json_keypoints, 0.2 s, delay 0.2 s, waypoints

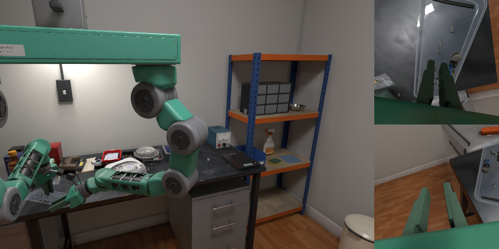R 223 171 50, 9 91 -40, 99 -10 0, 26. L 384 209 23, 8 -3 -100, -77 64 -8, 10. Base. Camera -690 -82 623, 90 -35 -27, -36 -93 0
{"right": {"points": [212.3, 61.4, 98.1, 200.3, 172.9, 49.6, 245.9, 168.3, 49.4]}, "left": {"points": [373.9, 212.6, 142.7, 372.2, 218.9, 21.9, 395.2, 199.8, 24.3]}, "base": [0.0, 0.0, 0.000]}

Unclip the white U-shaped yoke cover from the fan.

{"right": {"points": [212.7, 61.5, 98.2, 200.7, 173.0, 49.8, 246.3, 168.4, 49.5]}, "left": {"points": [390.7, 277.6, 115.2, 361.0, 196.7, 30.3, 389.8, 188.8, 33.1]}, "base": [0.0, -0.7, 0.000]}
